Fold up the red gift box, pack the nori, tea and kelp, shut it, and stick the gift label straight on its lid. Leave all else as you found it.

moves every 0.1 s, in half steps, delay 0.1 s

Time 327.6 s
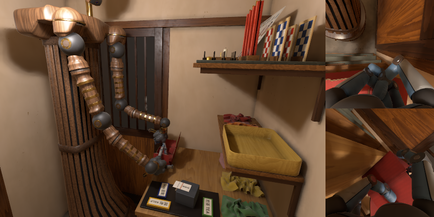C515 R504688548523548585512412546083t500538617i577501683m500640660r420501683e413583498 L495682613478592533447460575119t500499594i484497585m500359660r524501632e414588617

hold
hold
Lm502502501
Lm501501501
Lm501500500
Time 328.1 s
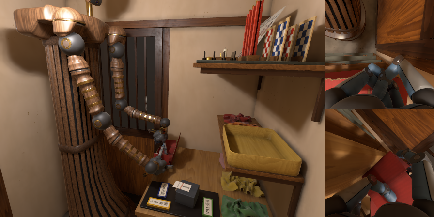C515 R504688548523548585512412546082t500538617i577501683m500640660r420501683e413583498 L495682613478592533447460575118t500498594i484497585m500361661r524501632e414588617

hold
Ri492499499 Lm501500500
Rr509499500 Lm501501501
hold
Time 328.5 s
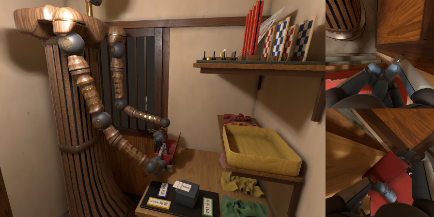C515 R504688548523548585512412546083t500538617i576501682m500640660r420501683e413583498 L494682613478592533447460575119t500499594i484497585m500359660r524501632e414588617

Lm501502501
Lm501503502
Lm501504502
hold
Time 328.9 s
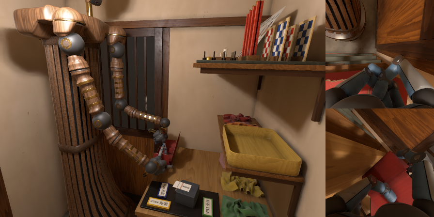C515 R504689548523548585512412546083t500538617i576501682m500640660r421501683e413583498 L495682613478592533448460575119t500498594i484497585m500359660r524501632e414588617

Lm502504502
hold
Lm502502501
Lm502501501
Lm502500500
Lm502500500
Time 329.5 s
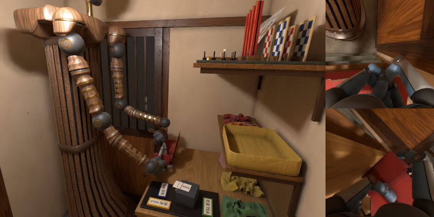C515 R504689548523548585512412546083t500538617i576501682m500640660r421501683e412583498 L495682613478592533447460575118t500498594i484497585m500360661r524501632e414588617

Ri490498499 Lm502500500
Ri489498499r509499500
Lm502501501
Rr510499500 Lm502502501
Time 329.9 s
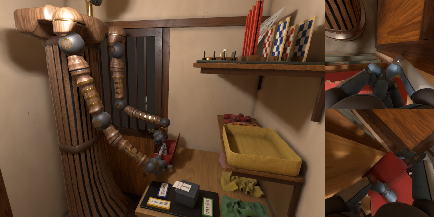C515 R504689548523548585512412546082t500538617i575501682m500640660r421501683e413583498 L494682613478592533447460575120t500499594i484497584m500359660r524501632e414588617

Lm502503502
Lm502504502
Lm502504502
hold
hold
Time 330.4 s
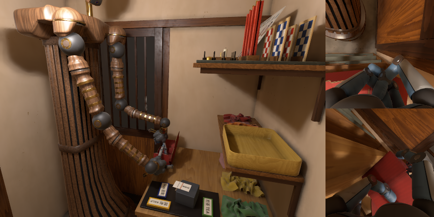C515 R504689548523548585513412546082t500538617i574501681m500640660r422501683e412583498 L495682613478592533447460575117t500498594i484497585m500360661r524501632e414588617

Lm501502501
Lm501501501
Lm501500500
hold
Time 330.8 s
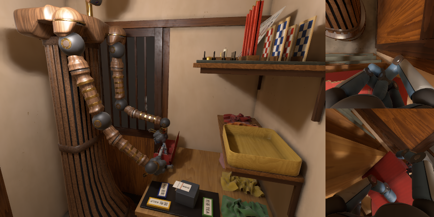C515 R504689548523548585513412546083t500538617i574501681m500640660r422501683e412583498 L495682613478592533447460575119t500499594i484497584m500360660r524501632e414588617

R498498501 L492510502
R499498503 L494514501
R499498505 L494516501
R499500510
R501500513
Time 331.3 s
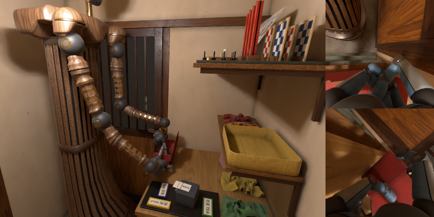C515 R504688549523548585513412546083t500538617i574500681m500640660r422500683e412583499 L495682613478592532447461576118t500498594i484497585m500360661r524501632e414588617

R501500513 Lm501500500
R502500511 Lm501499499
Lm501498499
L492512502m501497498
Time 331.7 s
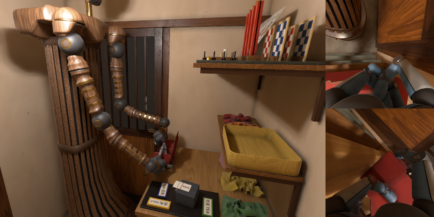C515 R504688550523548585513412546082t500539617i573498681m500640660r422499683e413583499 L495683613479592532447462576118t500499594i484497584m500361661r524501632e414588617

Lm501496498
hold
Ri486503499r512502500 Lm502498499
Rr513502500 Lm502500500
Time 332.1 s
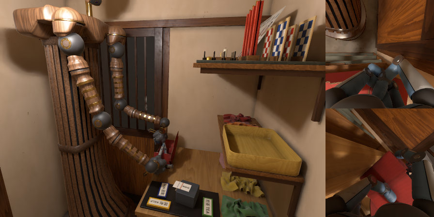C515 R504688550523548585513412546083t500538617i573498681m500640660r422498683e413583499 L494683613478592532447461576119t500498594i484497585m500359660r524501632e413588618

Lm502502501
hold
Ri490502500 Lm501503501
Lm501504502
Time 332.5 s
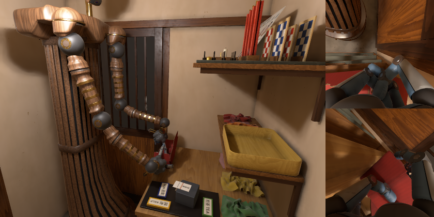C515 R504688550523548585512412547083t500538617i570499681m500640660r423499682e413583499 L495683613478592532447461576120t500499594i484497584m500359660r524501632e414588617

hold
Lm500502501
Lm500501500
Lm500499499
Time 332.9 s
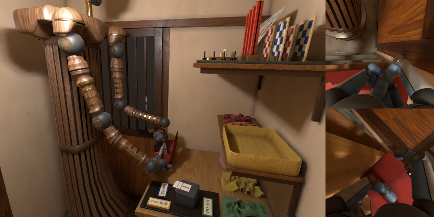C515 R504688550523548585512412547082t500538617i570499681m500640660r423499682e413583499 L495683612479592532447462576117t500499594i484497584m500361661r524501632e414588617

Lm500497498
Lm501496498
Lm501496498
L494506501m502497498
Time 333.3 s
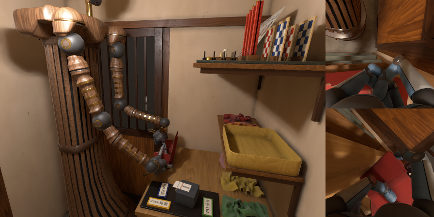C515 R504688550523548585512412547083t500538617i570499681m500640660r423499682e413583499 L494683613478592532447461576120t500499594i484497584m500359660r524501632e414588617

L495492499m502499499
L495470496m502503501
L497440495m502504502
L496422500504504502500m500503502
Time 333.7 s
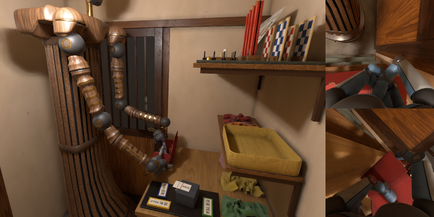C515 R505689551523548585513412547083t500538617i571500681m500640660r424500683e413583499 L494678613476590535449457574118t500499594i484497584m501360661r524501632e414588617

L497420514498512501500m499499499
R496498500 L501428525495522499500
L504440535491528496500
L506446538485530495500m499498499
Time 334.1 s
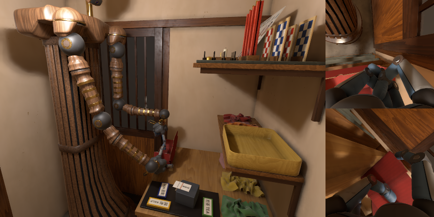C515 R504688551523548585512412546082t500538617i571500681m500640660r424500683e413583499 L495662616481592535458460581117t500499594i484497584m501362661r524501632e409588620

L505448536482530492500
L496452525480522491500
L478458506475508489500
L466464494470496488500
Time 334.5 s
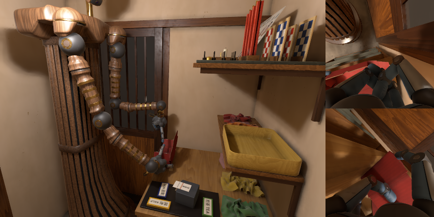C515 R504689551523548585512412546083t500538617i571500681m500640660r424501683e413583499 L496652622491596526471473592118t500498594i484497584m500360660r524501632e400587624

L462470488468492489500
L467476487474492492500
L478482490483494494500
L489490493489496497500
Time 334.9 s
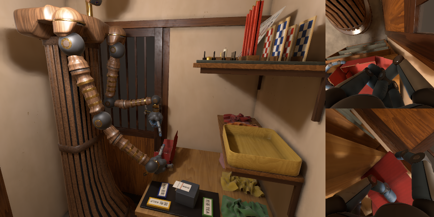C515 R504688551523548585512412546083t500538617i571501681m500640660r424501683e413583499 L489646619499600504466495594119t500499594i484497584m500360660r524501632e387585628

L495496496
hold
hold
hold
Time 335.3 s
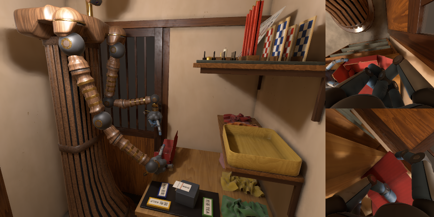C515 R504689551523548585512412546082t500538617i571500681m500640660r424501683e413583499 L488645618500600500465500594119t500499594i484497584m500360660r524501632e385584628

hold
hold
L496500500
L496500500
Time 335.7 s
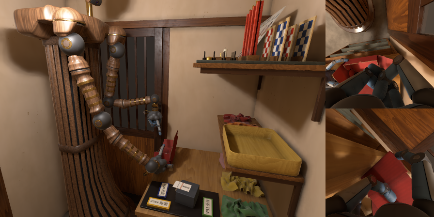C515 R504689551523548585512412546083t500538617i571501681m500640660r424501683e413583499 L488645618500600500465500594119t500499594i484497584m500360660r524501632e385584628

hold
hold
Lt500509568i520501445m500501501r501499497
Lt500531582i499503471m500508506r482499524
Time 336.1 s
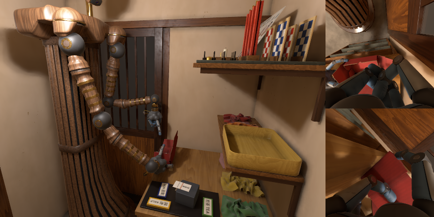C515 R504689551523548585512412546083t500538617i571501681m500640660r424501683e413583499 L488645618500600500465500594119t500499594i484497584m500360660r524501632e384584628

Lt500570592i487502526m500518512r431499551
Lt500592589i525499581m500526516r385499548
Lt500603579i602498588m500523513r388500523
Lt500594558i631501546r427500498
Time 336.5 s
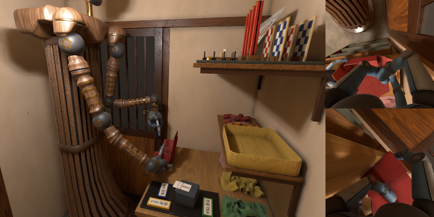C515 R504689551523548585512412546082t500538617i571501681m500640660r424501683e413583499 L488645618500600500465500594119t500518648i489497651m500380674r442500687e384584628

Lt500563506r467500492
Lt500520495i552503492
Lr495500498
Li504501498r500500499
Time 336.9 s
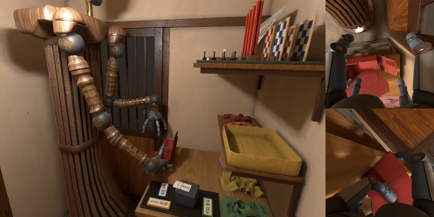C515 R504689551523548585512412546083t500538617i571501681m500640660r424501683e413583499 L488645618500600500465500594195t500609679i607499680m500390679r392500680e384584628

Lt500490503i490501503m500506502r506500502
Lt500478506i486501504m500514504r514500504
Lt500478506i486501504m500514504r514500504
Lt500478505i486500503m500514504r514500503
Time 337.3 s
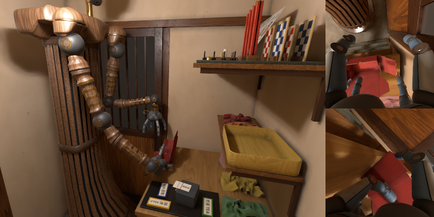C515 R504689551523548585512412546083t500538617i571501681m500640660r424501683e413583499 L488645618500600500465500594177t500595683i598500682m500398681r400500682e384584628

Lt500478503i486500503m500514503r514500503
Lt500478502i486500502m500514502r514500502
Lt500483501i485500502m500515502r515500502
Lt500488499i485500501m500515501r515500501
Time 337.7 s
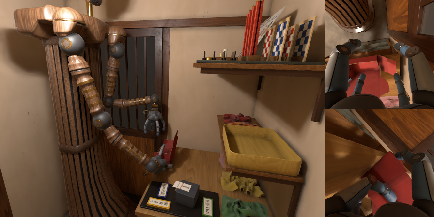C515 R504689551523548585512412546082t500538617i571501681m500640660r424501683e413583499 L488645618500600500465500594138t500571687i584500685m500413685r415500685e384584628

Lt500493499i485500501m500515501r514500501
Lt500494498i486500500m500514500r514500500
Lt500493497i486500499m500514499r514500499
Lt500492497i488500499m500514499r514500499
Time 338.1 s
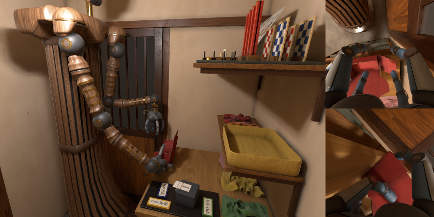C515 R504689551523548585512412546083t500538617i571501681m500640660r424501683e413583499 L488645618500600500465500594104t500557686i564500686m500433686r434500686e384584628

Lt500486495i483500496m500521496r519500496
R498498492 L503500501499498498500t500485495i480500494m500523494r521500494
R497498483 L513502499496496493500t500489496i484500494
R499498475 L532508499491492489500
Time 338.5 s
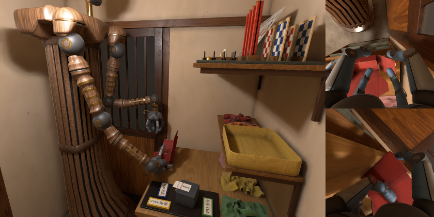C515 R504689550523548585512412547083t500538617i571501681m500640660r424501683e413583499 L489645618501600499464501593063t500540680i543500681m500457681r457500681e384584628

R499498470 L552514502487486482500
R499498468 L566518501484482477500
R499500468 L567518500483482475500
R499498470 L556514499486486480500
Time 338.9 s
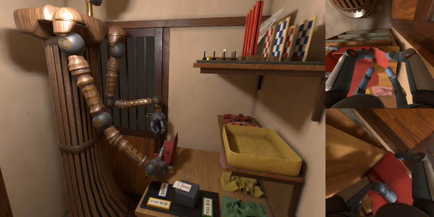C515 R504688543523548585512412546082t500538617i571501681m500640660r424501683e414583497 L501649618515598490455516588056t500538679i538500679m500462679r461500679e386585626

R498498473 L538508501491490485500
R499498482 L519504500
R498498492 L503500501498498497500
L497498499
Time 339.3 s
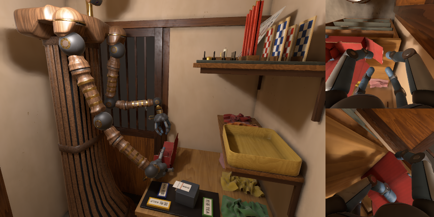C515 R505689538523548585512412546083t500538617i571501681m500640660r424501683e415582495 L509651618524596485452525584056t500538679i538500679m500462679r461500679e388585625

hold
hold
hold
hold
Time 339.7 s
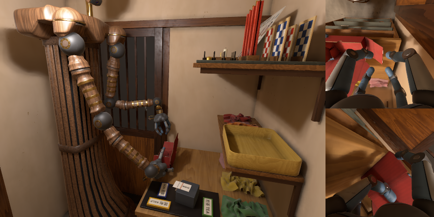C515 R504689538523548585512412546083t500538617i571501681m500640660r424501683e415582495 L509650618524596485451525584056t500538679i538500679m500462679r461500679e388585625

L499498498
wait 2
L500500500
L508506505502500499500
L520516514504500500500
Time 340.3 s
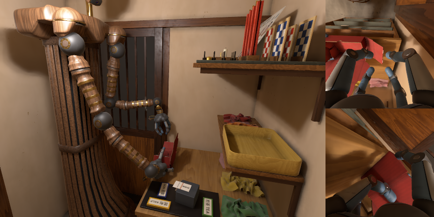C515 R504689538523548585512412546083t500538617i571501681m500640660r424501683e415582495 L510651618524596485451525584056t500538679i538500679m500462679r461500679e388585625

L538532524508500502500
L553544531509500504500
L561550536509500504500
L558552535511500503500
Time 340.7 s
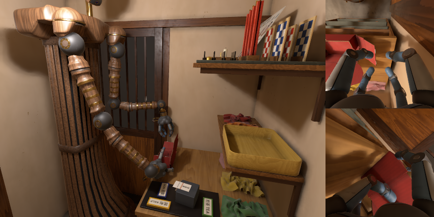C515 R504689538523548585512412547082t500538617i571500681m500640660r424501683e415582495 L519659624522597490451520585056t500538679i538500679m500462679r462500679e398587623

L538552524508500502500
L514550512505500501500
L501550506
L497548499
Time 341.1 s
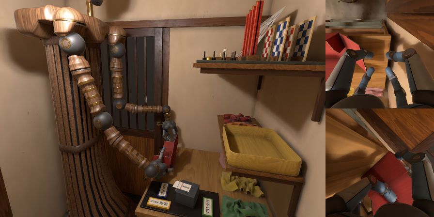C515 R505689539523548585513412547083t500538617i571500681m500640660r424501683e415582495 L527670628520598494451515586056t500538679i538500679m500462679r462500679e409588621

L497540495
R499498498500502500500 L496528489499500498500
L492504479496500500500
L489484469492500502500
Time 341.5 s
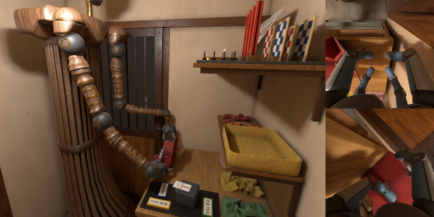C515 R504689538523548584513412546083t500538617i571500681m500640660r424501683e415582495 L527678628520598494451515586056t500538679i537500679m500462679r462500679e411588620

L487468463488500503500
L487464459483500503500
L486466453483500503500
L484472449488500503500
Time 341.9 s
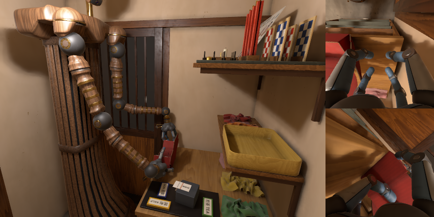C515 R505689538524548584513412546082t500538617i571500681m500640660r424500683e414582495 L524672619518597484451523584056t500538679i537500679m500462679r462500679e409588621

L484478446490500503500
L483482445492500502500
L485486444492500502500
L483492445492500502500
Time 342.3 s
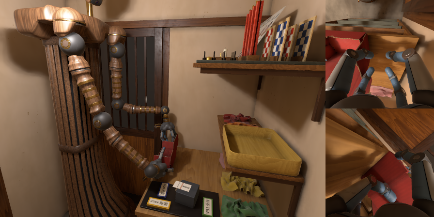C515 R505689538524548584513412546083t500538617i571500681m500640660r424500683e414582495 L521668606516596478450527582056t500538679i537500679m500462679r462500679e406588621

L484498446493500500500
L485502448492500498500
L487510452493500497500
L490516455498500497500
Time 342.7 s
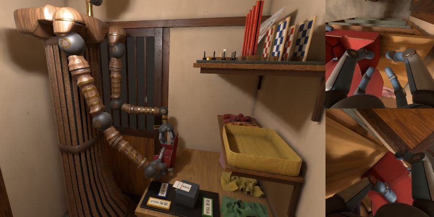C515 R505689538524548584513412546083t500538617i571500681m500640660r424500683e414582495 L518668595516595473450532581056t500538679i536502678m500462679r462500679e404588621

L495526464503498493500i504497502
L497534472508498490500i505496502
L500540481511498491500
L503542489511500491500i506497503
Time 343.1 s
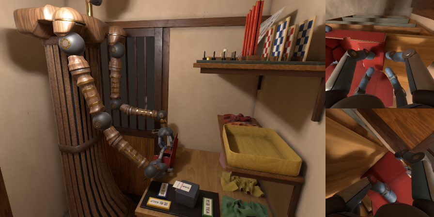C515 R505688538524548584513412546082t500538617i571499681m500640660r424499683e414582495 L518674588521595476451531581056t500538679i534500677m500462679r462500679e402588622

L506546494515500494500i507499503
L505544497519500496500
R498498501 L506534499518500499500
L504526500516500500500i502503501
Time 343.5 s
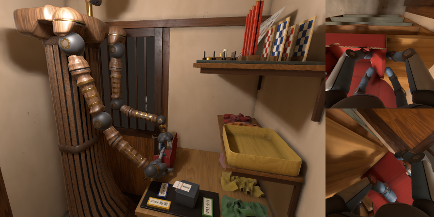C515 R505689538524548584513412546082t500538617i570500681m500640660r424500683e414582495 L519683586524596485452525584056t500538679i540497680m500462679r462500679e404588621

L503516501513500502500i500503500
L500508504510500501500i499504500
L500506507508500502500i498504499
L500508507508500502500i497504499
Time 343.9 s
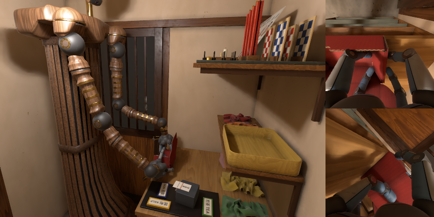C515 R504689538524548584513412546083t500538617i570500681m500640660r424501683e414582495 L520687587522597495452515586056t500538679i542498680m500462679r462500679e408588619

Li497504499
Li497504499
Li497503499
hold
